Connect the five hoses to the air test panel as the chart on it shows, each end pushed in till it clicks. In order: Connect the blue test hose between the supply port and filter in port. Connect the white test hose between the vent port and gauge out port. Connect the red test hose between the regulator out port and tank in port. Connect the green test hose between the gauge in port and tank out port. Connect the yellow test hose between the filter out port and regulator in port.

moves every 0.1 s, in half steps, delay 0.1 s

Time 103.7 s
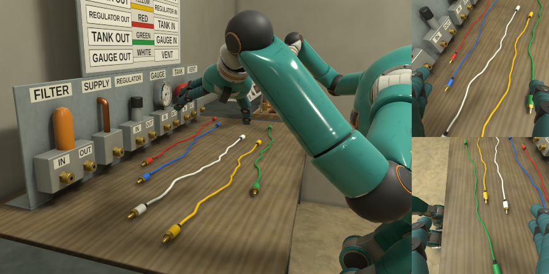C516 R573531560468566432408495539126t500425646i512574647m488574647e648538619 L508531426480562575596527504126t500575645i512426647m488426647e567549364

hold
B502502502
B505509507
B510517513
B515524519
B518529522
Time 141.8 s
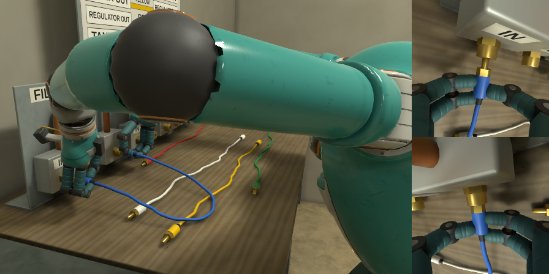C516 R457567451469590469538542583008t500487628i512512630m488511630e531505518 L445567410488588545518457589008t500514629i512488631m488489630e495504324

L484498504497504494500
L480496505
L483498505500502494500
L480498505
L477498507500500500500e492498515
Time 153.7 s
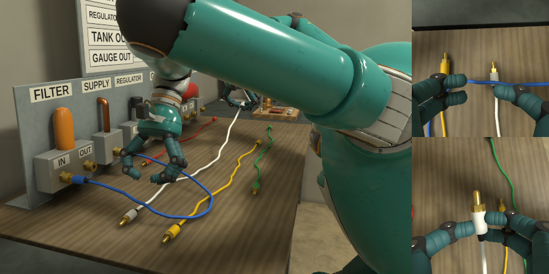C516 R535548527520588544591500459008t500486629i512512631m488510631e578483551 L477560399480588456409500542030t500524630i512477631m488477631e491490352

B499474500
B499471500
B500469500
B500468500
B500466500
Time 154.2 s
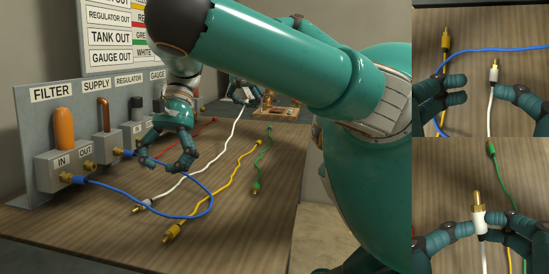C516 R540548541520588544591500459008t500486629i512512631m488510631e582482563 L482560412480588456409500542030t500524630i512477631m488477631e495490363

B500464501
B500463501
B500463500
B500463500
B499463500
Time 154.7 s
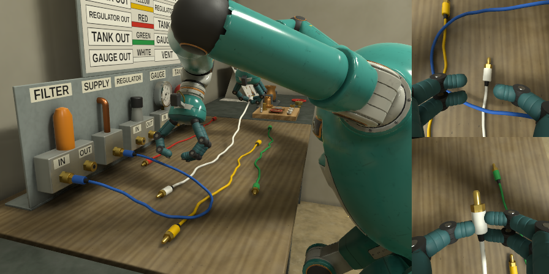C516 R547548562520588544591500459008t500486629i512512631m488510631e590482586 L489560433480588456409500542030t500524630i512477631m488477631e503490386

B499464500
B500465500
B500467500
B500470500
B500473500
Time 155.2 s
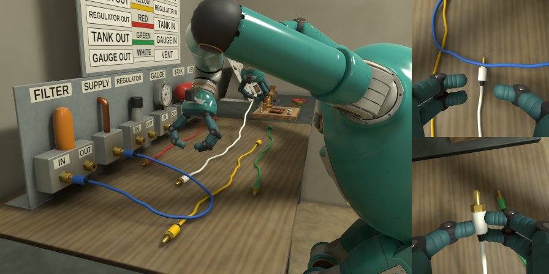C516 R553548578520588544591500459008t500486629i512512631m488510631e595482600 L495560449480588456409500542030t500524630i512477631m488477631e508490401

B500476500
B500479500
B500483500
B500486500
B500490500
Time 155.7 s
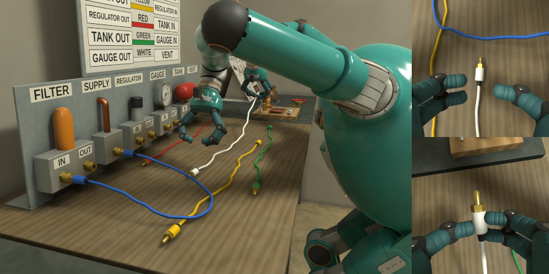C516 R557548589520588544591500459008t500486629i512512631m488510631e599483612 L499560461480588456409500542030t500524630i512477631m488477631e513490413

B500495500
hold
hold
hold
hold
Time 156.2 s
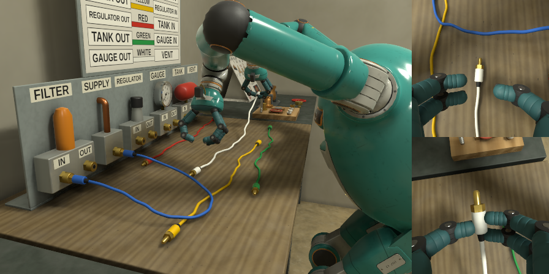C516 R558548591520588544591500459008t500486629i512512631m488510631e600483615 L500560462480588456409500542030t500524630i512477631m488477631e513490415

L500508497506500497500
L498520491512500495500
L495528488516502494500
L496530490519502491500
L496532487520502490500
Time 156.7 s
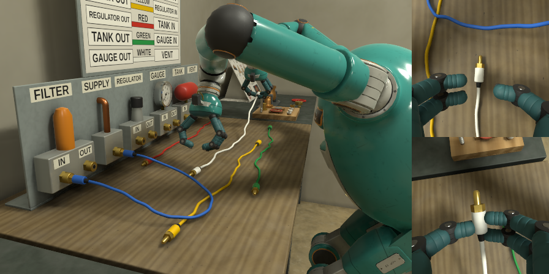C516 R558548591520588544591500459008t500486629i512512631m488510631e600483615 L499565461483592465410500543030t500524630i512477631m488477631e514492410

L496536487522502491500
L496538490517500492500
L498536491512500495500
L499534496506500497500
L499532499
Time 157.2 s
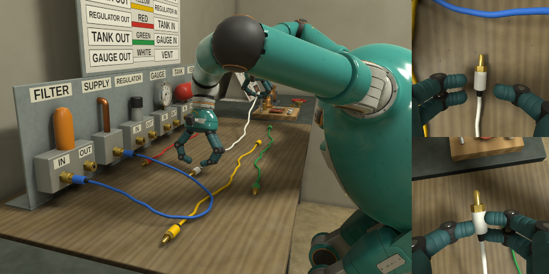C516 R558548591520588544591500459008t500486629i512512631m488510631e600483615 L499575458490597480410500544030t500524630i512477631m488477631e517499399

L500526500
L500520500
hold
hold
hold
L500504500t500496500i500504500m500503502
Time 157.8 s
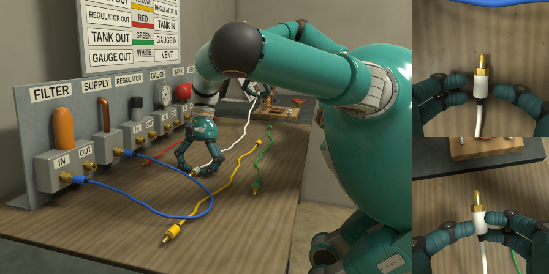C516 R558548591520588544591500459008t500486629i512512631m488510631e600482615 L499579458490597480410500544030t500524630i512477631m488477629e516500400

Lt500495500i500505500
L499504501500500500500i500505500m500503502
Lt500497500i500505500m500504502
Lt500498500i500505500m500504501
Lt500498500i500505500
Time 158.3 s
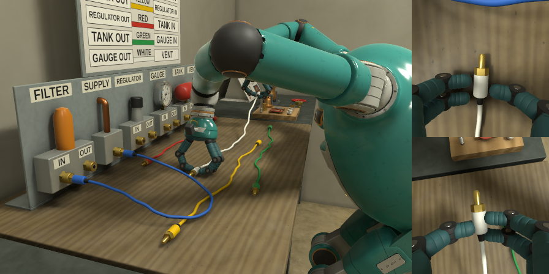C516 R558548591520588544591500459008t500486629i512512631m488510631e600483615 L499579458491597480410500544020t500519630i512482631m488481629e516500400

Lt500497500i500505500m500504502
Lt500497500i500505500m500503502
Lt500499500i500501500m500503502
Lt500501499m500504501
Li500499499
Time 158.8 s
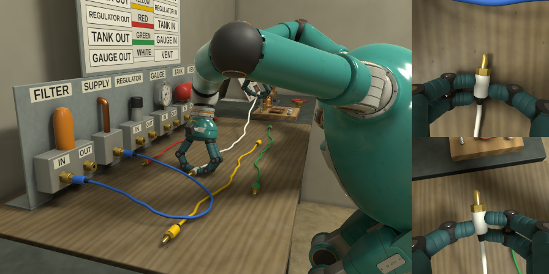C516 R558548591520588544591500459008t500486629i512512631m488510631e600482615 L499579459491597480410500544014t500517630i512487631m488486629e516500400

Lm500504501
hold
Lm500503501
Lt500495498i500503499m500501500
Lt500486493i500510495m500507496
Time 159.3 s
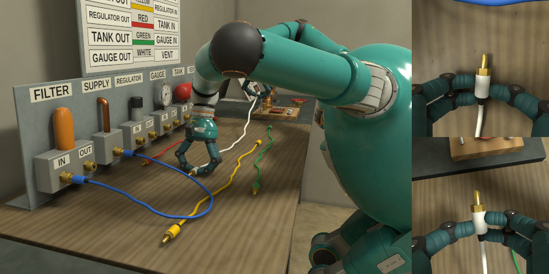C516 R558548591520588544591500459008t500486629i512512631m488510631e600482615 L499579458491597480410500544014t500518629i512486630m488489629e516500400

Lt500479487i500516491m500513492
Lt500480487i500517490m500516491
L500500500t500480487i500517490
R494498500500494500500 L501488501i500518490m500517491
R490496498500488500500 L501470504e504484502
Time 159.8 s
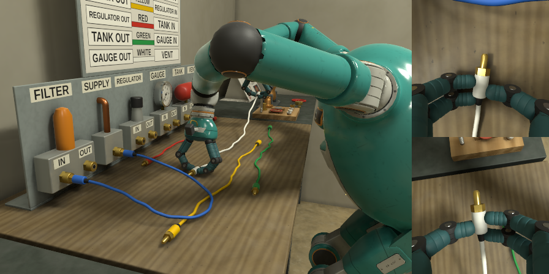C516 R558548591520588544591500459008t500486629i512512631m488510631e600483615 L499579458491597480410500544008t500514628i512487630m488489629e516500400

R486494497500482500500 L500450508t500483489i500516491m500515492e507472502
R483492496500476500500 L498440510499502501500t500485491i500514493m500513493
R478490496500470500500 L491442514494510505500
R473488497500466500500 L485448516488520508500
R472488499500464500500 L481448520484526509500
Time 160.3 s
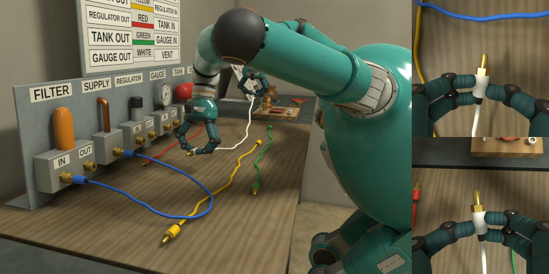C516 R552546590509588547598500480008t500486629i512512631m488510631e599482614 L497565461486596477413499548008t500514628i512487630m488489630e518495401

R473488500500464500500 L478448523482526513500
R473488500500464500500 L480448529482528513500
R473488500499466501500 L484450533484528512500
R474488502496466504500 L490454539484528509500
R476486506493466507500e532504511 L497460544486530505500e498474548
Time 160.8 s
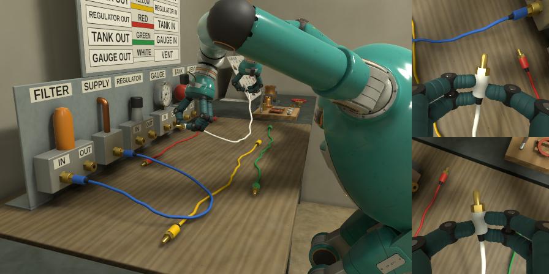C516 R543542590491588546598501518008t500486629i512512631m488510631e602482616 L492550470467589468430500572008t500514629i512487630m488489630e515488414

R476486509488466508500e540506514 L502464550489532500500e499474547
R476486509486468508500 L506466554490532495500
R475488512486468508500 L510470561490532493500
R477494513486468508500 L514476566490532493500
R478498512486466508500 L517482569492532494500
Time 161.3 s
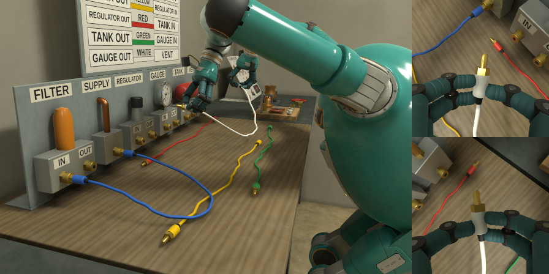C516 R537539592474591531589511544008t500486629i512512631m488510631e610485619 L493542484461587469453510588008t500514629i512487630m488489630e514483425

R481500512486466508500 L518488570492532494500
R481506512486468508500 L517496574490534493500
R481514515488468508500 L515504576490534493500e504498567
R482522513488466508500 L515516579490532493500e505504571
R484526512486466508500 L516524580492532494500e505512571
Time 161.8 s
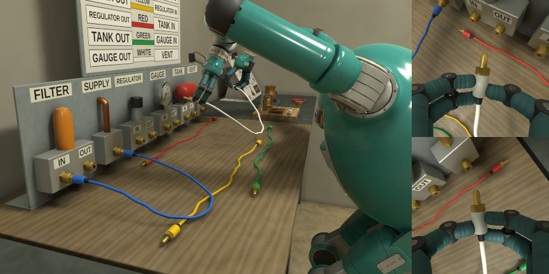C516 R531541595461592509570524567008t500486629i512512631m488510631e620491623 L497540504458587474483521596008t500514629i512487630m488489630e514482443

R485532511486468508500 L515532581492532494500
R485534511486468508500 L515536581490532493500
R485536511486468508500 L512538578490534493500
R482538513488468508500 L507540570492532494500
R475548514490474507500 L493546558496522496500
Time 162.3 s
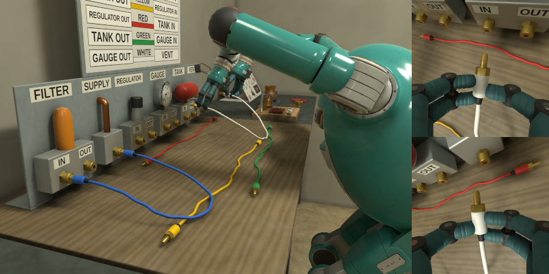C516 R526551598456587481542539582008t500486629i512512631m488510631e625496624 L501551528457588479517531593008t500514629i512487630m488489630e517489467

R467556514494482505500 L479554549497512497500
R464558514 L470556533
R464554514e458502498 L468552518t500484490i500515492m500514492
R471542510500500500500e462500497 L473540512
R479528506t500517489i500485491m500485491 L481528506t500485491m500513493
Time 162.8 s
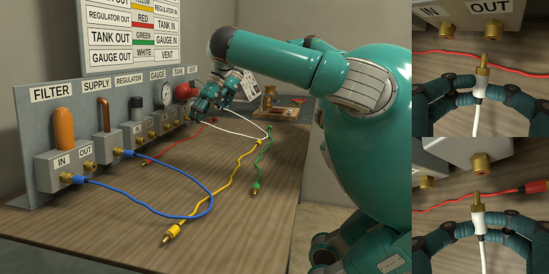C516 R516565601455586474535543583008t500486629i512512631m488510631e615498624 L494565536457588480523532592008t500514629i512488630m488489630e517499475

R490516504i500485492 L490514504
Rt500516490i500486492m500486492
hold
hold
hold
R497498506
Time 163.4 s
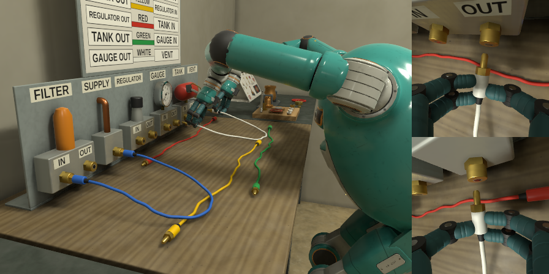C516 R515567601455586475535543583008t500486629i512512631m488510631e613498624 L493566537457588480523532592008t500514629i512488631m488489630e517500475

R495496510500502500500
R495498507
hold
hold
hold
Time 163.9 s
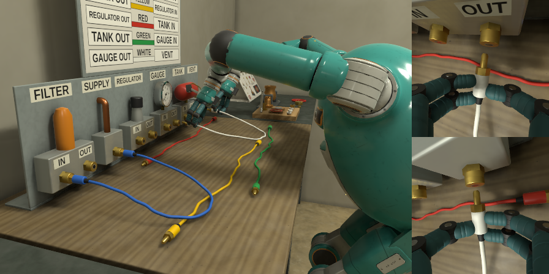C516 R514567603455586475536543583008t500486629i512512631m488510631e613498624 L493566537457588480523532592008t500514629i512488631m488489630e517500475

R499500501498496491500 L497500503498498491500
R496498501496494487500 L494502508495496483500
R493500501498494491500 L491502508496498487500
R496500501 L490502504
R496498501 L491500502
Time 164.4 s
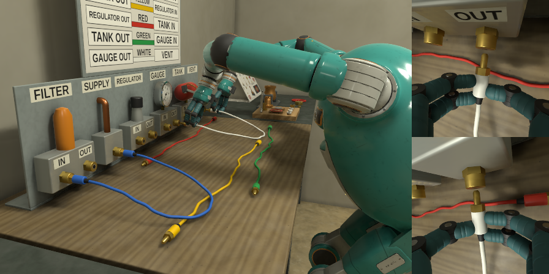C516 R513567603462588472535542584008t500486629i512512631m488510631e609498624 L491567538464591478524532592008t500514629i512488631m488489630e518502477

R491498502 L491500502
R490502504 L490500504
R490502504 L490500504
hold
Rt500517489i500485491m500485491 L496500501t500483489i500516491m500515492
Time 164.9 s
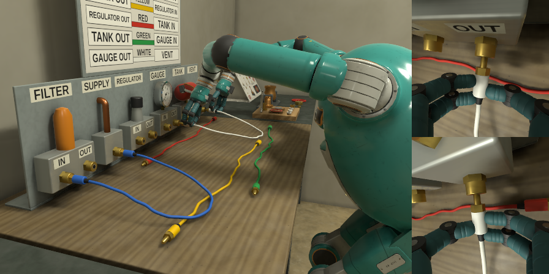C516 R512567603462588472535542584008t500486629i512512631m488510631e607499623 L489567539464591478524532592008t500514629i512488631m488489630e518503478

R496500501t500519487i500483490m500483490 Lt500481487i500518490m500517490
Rt500521485i500481489m500482488 Lt500479485i500519488m500518489
Rt500522484i500481488m500481487
R490498504497500497500 L490498504500498497500
R484498506497498494500 L484498506497498494500
R483498508497496494500 L481498506497498494500
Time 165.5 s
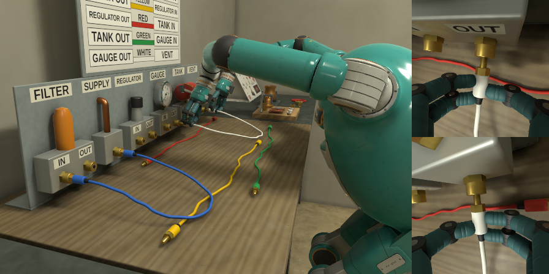C516 R511566604463588471536542583008t500486629i512512631m488510631e604499623 L489566539466591477524532592008t500514629i512488631m488489630e519504480

R483498508499498496500 L479498506499498496500
R480498508 L479498506
R478498509500500500500 L476500506
R474498510 L473500509
R474500510 L470500509
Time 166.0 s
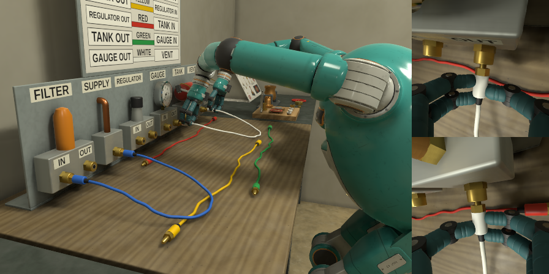C516 R510566604467589469535542584008t500486629i512512631m488510631e602499622 L488566540469592475524533591008t500513629i512487631m488489630e520505482

R480500508
hold
hold
R486498505 L486500502
R493500504 L493500501
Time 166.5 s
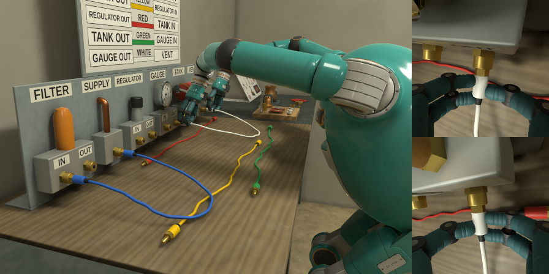C516 R509566605467589469535542584008t500486629i512512631m488510631e601499622 L487566540469592476524532591008t500513629i512487631m488489630e520505482

R500500500 L499500499
R504500499 L503500497
R504500499 L503500497
Rt500519487i500483490m500483490 Lt500480486i500519489
Rt500518488m500484490
Rt500520486i500482489m500482489 Lt500479485i500520488m500519488
Li500519489m500518489
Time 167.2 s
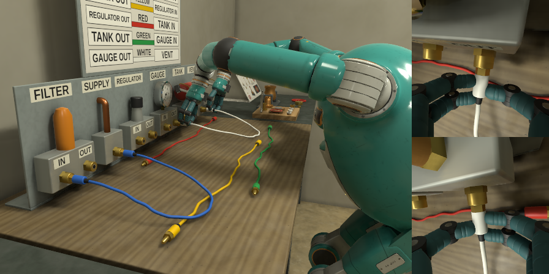C516 R509566605466589469535542584008t500486629i512512631m488510631e602499622 L487566540469592476524532592008t500513629i512488631m488489630e520505481

R504498499t500514490i500488492m500489492 L504498499t500490499i500508501m500506501
Rt500501497i500500497m500502497 Lt500519516i500477516m500475516
Rt500491502i500509500m500512500 L504498499t500542517i500452516m500450516
R506496500t500489502i500511500m500513500 Lt500553511i500451510m500449510
Rt500488503i500512501m500512501 L500496500t500539502i500466501m500467501
R504494502t500495500i500506501m500505501 L504494502t500519499i500485498m500485498
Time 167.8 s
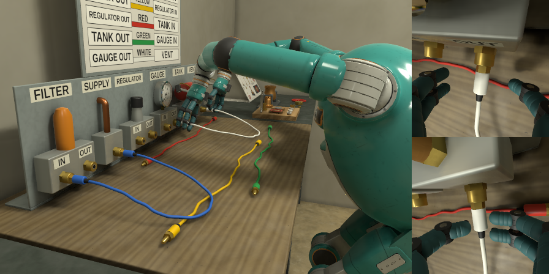C516 R510566605466589470535542584028t500477631i512522630m488522631e603499622 L487566540469592476524532592102t500560646i512441647m488441647e520504481

R514482501i500501500m500501500 L511486500t500505499
R528468498500502500500 L520476498
R536462486501508499500 L527466488500498500500t500499500
R537462472506514497500t500501500 L531464477500496500500
R539464454512522495500 L527468456503490503500
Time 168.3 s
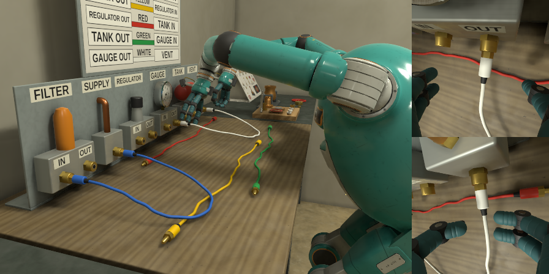C516 R516559603466590472539541583031t500475630i512523631m488523631e609497623 L492560538469592476523532592112t500565645i512436646m488436646e520501479

R538468438513530493500e526476495 L524474437504484504500
R530472429513534493500e506472492 L523472427504482504500
R520478430513536493500 L522474423503482506500
R507490442513536493500 L513480423503482506500e487468433
R493500457513536493500 L505484422504480504500
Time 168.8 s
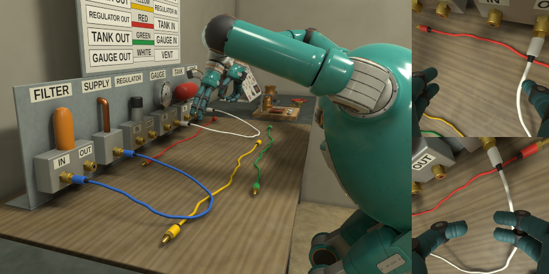C516 R525551587465594495564528572030t500476630i512523631m488523631e613491622 L499552520468591474508530595112t500565645i512436646m488436646e514492462

R486506464513534493500 L490490427504478504500
R480510464514534495500 L478498431504474507500
R476512462514534495500e420470457 L469502431504472507500
R476512462513536493500e417470448 L466504428505472509500
R476510462513536493500 L464504425505472509500
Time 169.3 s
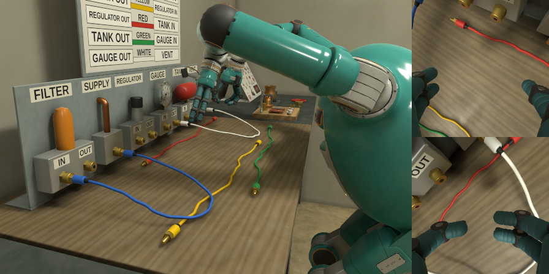C516 R520554577473595518585515550030t500476630i512523631m488523631e595484614 L494551500468590471483524596112t500565645i512436646m488436646e511488444

R476512462514534495500 L464504428505472509500
R476512462514534495500 L464504428505472509500
R478512464516534494500 L464504428505474509500
R478512464514534495500 L468502432504476507500
R479512465513532493500 L470502438504478507500e509498454
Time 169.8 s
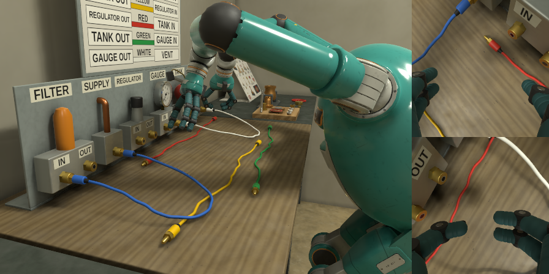C516 R514557566489591539598504518030t500476630i512523631m488523631e570480593 L484552478469589468455516588112t500565645i512436646m488436646e512490423

R482512468512528495500 L474502448504480507500
R484510474510524496500 L478502458503482506500
R487506480509518498500 L484502468501488504500
R491504487504512499500 L490502477501492504500
R496502493501506499500 L495500488
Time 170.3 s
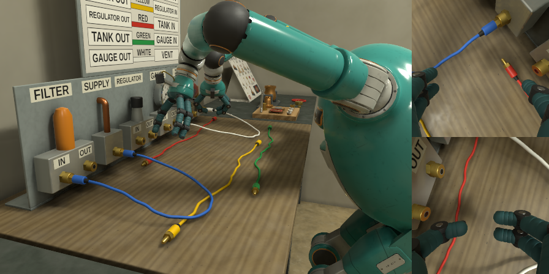C516 R510559560501588548600500498030t500476630i512523631m488523631e561482581 L478552467469589466443511581112t500565645i512436646m488436646e513490416

R499502499500502500500 L497500497500498500500
hold
R500500500
L501500501499500501500
L505506512494498505500
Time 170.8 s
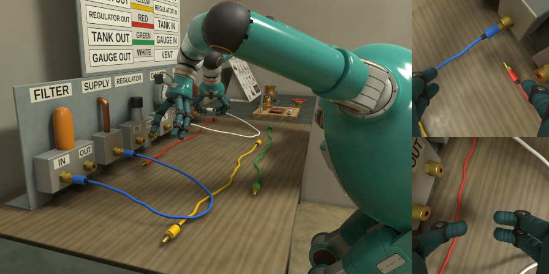C516 R510560559502588548600500496030t500476630i512523631m488523631e559483580 L478552466469589465442511580112t500565645i512436646m488436646e514491414

L506512524488496511500
L507518534485494516500
L510522540481492520500
L514524544476490522500e494490603
L512528546478490523500e504484613
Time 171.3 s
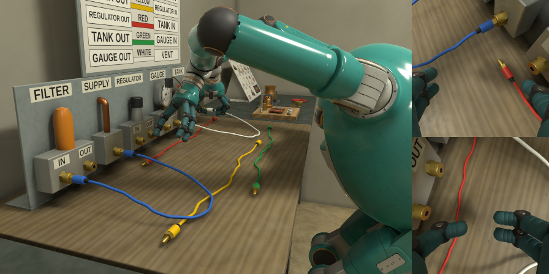C516 R510560559502588548600500496030t500476630i512523631m488523631e559483580 L480557474460578452435514575112t500565645i512436646m488436646e510492427

L504534534479492522500e507494599
L494542514482494516500e507506578
L478542488490496509500e504504537
L470542468
L470536465
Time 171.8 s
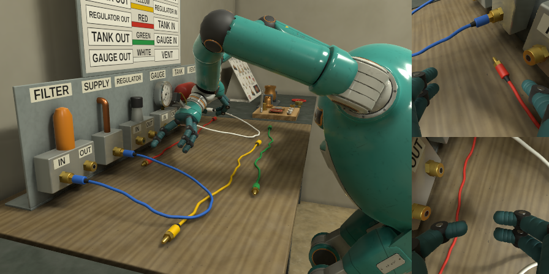C516 R510560559502588548600500496030t500476630i512523631m488523631e559483580 L477568476453563438429515568112t500565645i512436646m488436646e511491449

L477532469
L483524478
L488516484
L493508493
hold
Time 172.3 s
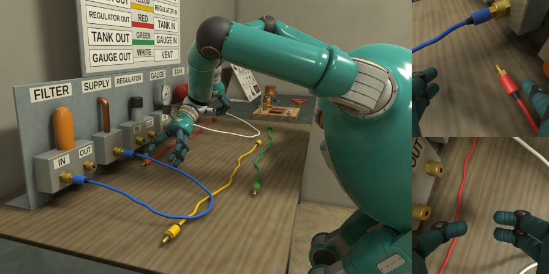C516 R510560559502588548600500496030t500476630i512523631m488523631e559483580 L472574471453563438429515569112t500565645i512436646m488436646e509494446

L500500500
hold
L501500499t500496500i500505500m500505500
L504500499t500488500i500513500m500513500
L511500498t500488500m500513500
L520500495t500491500i500512500m500513500
L529500493t500495500i500512497m500513496
